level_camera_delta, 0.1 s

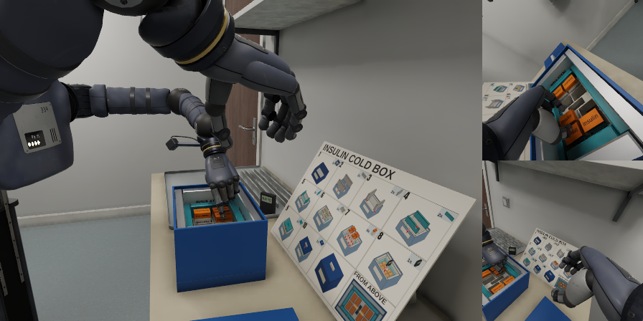R 9 65 363, 2 88 47, 85 -26 46, 44, tips 15 17 124, 21 76 125, 4 76 125, -13 76 121, -27 79 109. L -46 324 686, 16 99 4, -23 0 97, 17, tips 15 -25 124, 15 -69 126, 7 -45 63, -10 -42 56, -22 -41 51. Base. Camera 435, 0 27 96, 100 -2 0

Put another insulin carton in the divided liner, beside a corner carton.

R500500500500500500499t500500499m500499500r500500500l500500500 L500483504500500500503t500504501i500500500m500500500r499500501l500500500 B500500500
